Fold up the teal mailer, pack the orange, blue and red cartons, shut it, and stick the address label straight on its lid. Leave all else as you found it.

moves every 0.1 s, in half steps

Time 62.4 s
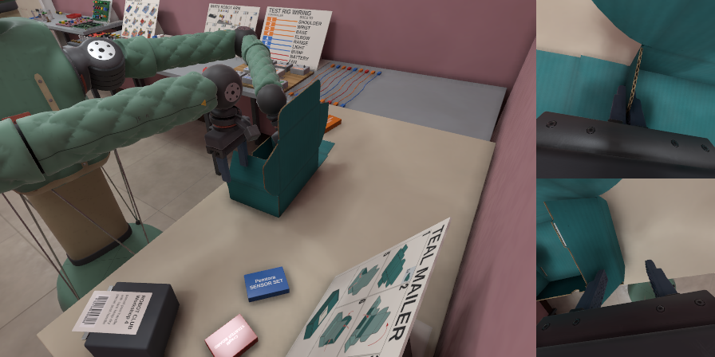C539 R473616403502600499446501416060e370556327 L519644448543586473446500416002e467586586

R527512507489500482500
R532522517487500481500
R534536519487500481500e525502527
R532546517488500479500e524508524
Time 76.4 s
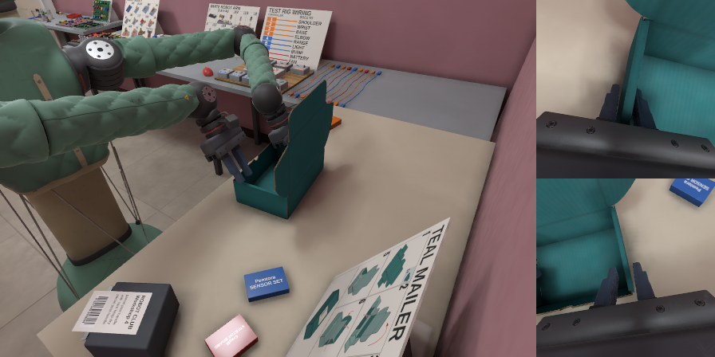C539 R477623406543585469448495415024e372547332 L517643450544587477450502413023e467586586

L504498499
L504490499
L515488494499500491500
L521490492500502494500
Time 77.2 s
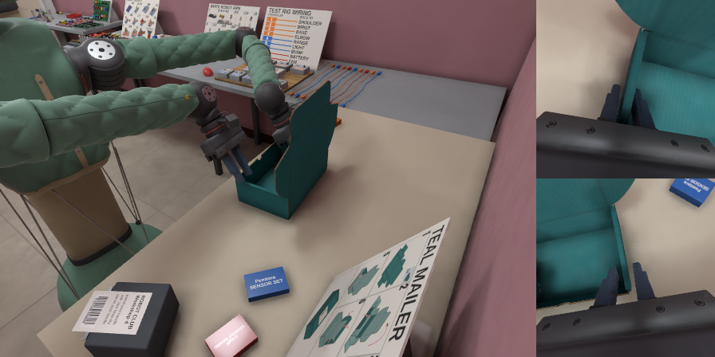C539 R477623406543585469448495415024e371546331 L521641449548585476450504414019e468587585

hold
L496496499500500500500
hold
hold
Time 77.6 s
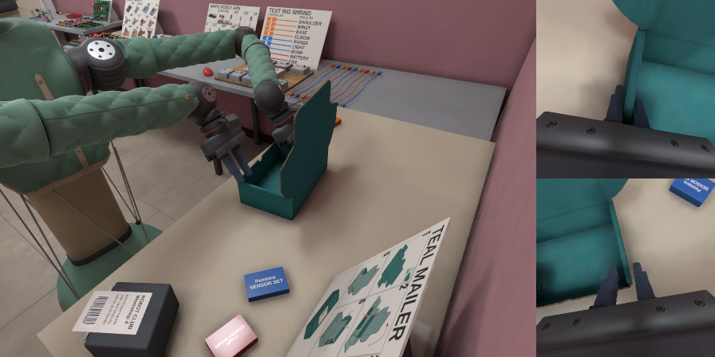C539 R477623406543585469448495415024e371546331 L521641449548584475450503414009e468586585

R498498499
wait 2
L499504502
L499508502
L499512502
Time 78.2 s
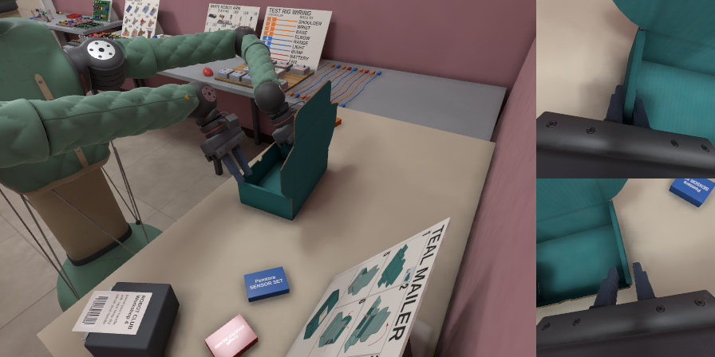C539 R477623406543585469448495415024e371546331 L521641449547584475450502414009e468586586

L497516501
L497522501
L497526501
L499530502
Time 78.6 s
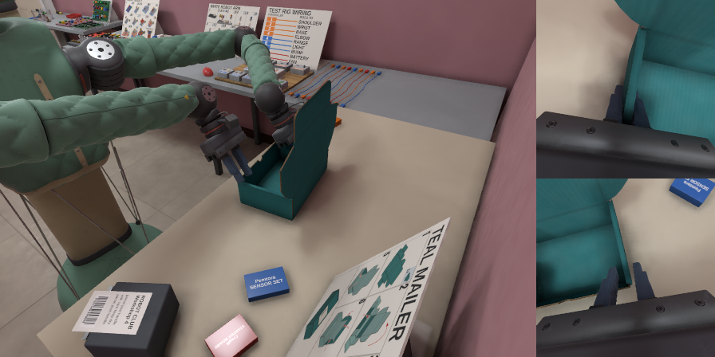C539 R477623406543585469448495415024e371546331 L521642449547584474450502414010e468586586

L499532502
L499534502
L499536502
L500536500
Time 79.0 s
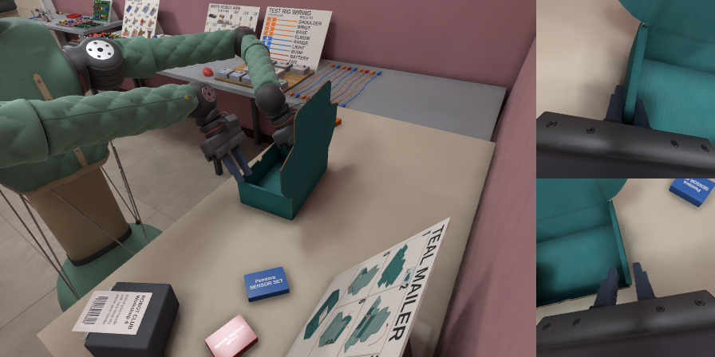C539 R477623406543585469448495415024e372546332 L520643449546585475450502414010e468587585

L500538500502500494510
L500538500502500494503
hold
hold
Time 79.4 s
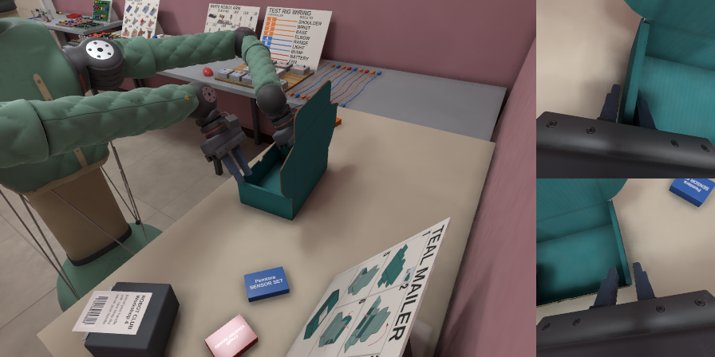C539 R477623406543585469448495415024e372547332 L520644449544587478450503414013e468587584

hold
hold
hold
R504494474513520498500 L503510497495500488511
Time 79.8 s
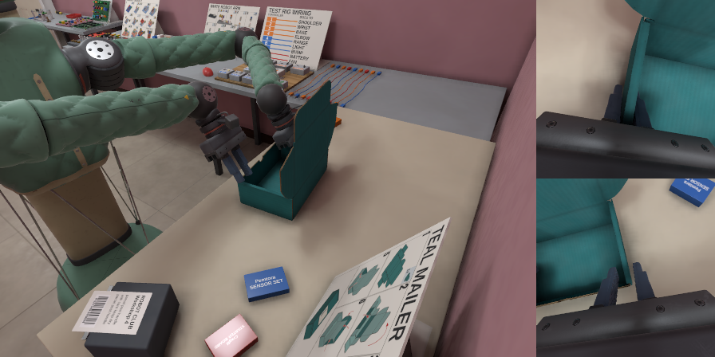C539 R477623405543585469446496416024e372546332 L520644449544587478450504414012e469588584

R512492445527542494500 L501486498e499490504
R517490421534560492500 L488460505
R517486409540572494500e479544468 L468432513
R515484408540576494500e481542473 L452412524497498495500
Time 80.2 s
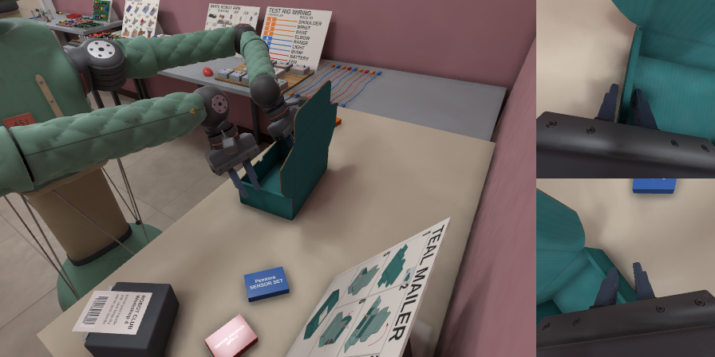C539 R482621387532591476414518452024e366554324 L516634451547585477450504413023e467584587

R518482405538578493500e488542479 L451402535498496499503
R521486404535580497500e492544485 L476418549496486507500
R521490402534582500500e500538494 L507442563493472515514
R526494407529580501500e508534502 L540474576493458523500
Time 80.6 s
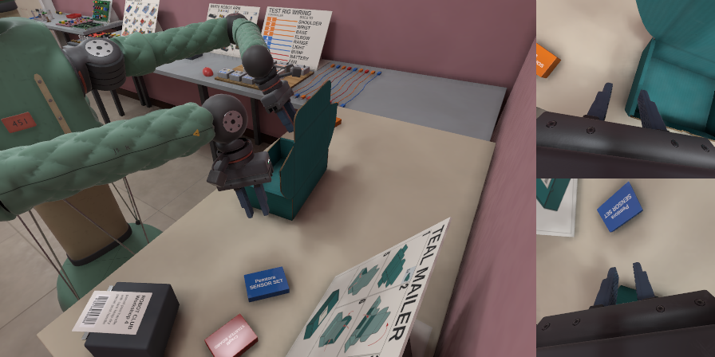C539 R487619366521597484404523518024e362561319 L514619463544588481464498407040e460576596

R528496406527582502533e514534509 L565492591493446527515
R528502412524582504500e527528519 L576498596493440527500
R528514421523584506540e537528529 L575498598496438526515
R521534442520586509531 L575500598499436523500
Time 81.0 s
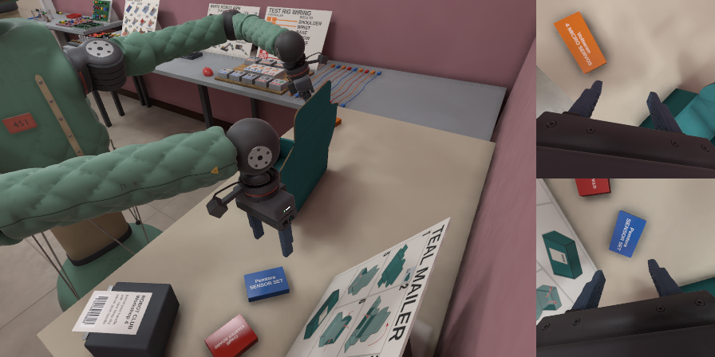C539 R495621348509599494435510575077e365566321 L531619485531595494511490401070e456573600

R511552466514576509500 L568502589500442519512
R503540484509550505500 L542504558500462513500
R497518495504522501500 L516504528501480504500
R496504499500508500500 L503502511502490501500
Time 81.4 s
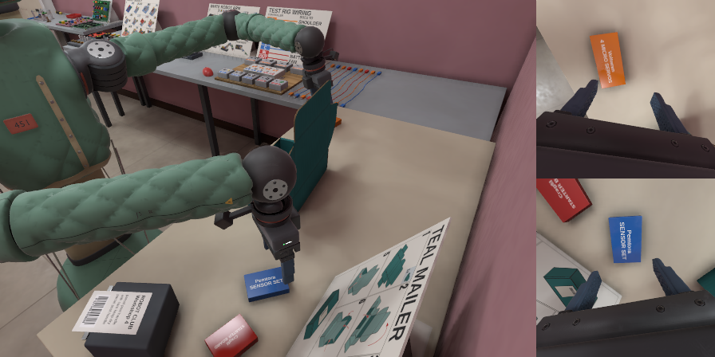C539 R496629344503600498462503592080e368573323 L539621496523597501537492407082e455573601

R499508516499504502500e526478525 L503504509502492501500
R504516533503500503500e534416543 L503508509501492503500e513504487
R501512521501502503500e536370558 L505508512501492503500
R494502485500510500500e528366564 L505508512501492503500
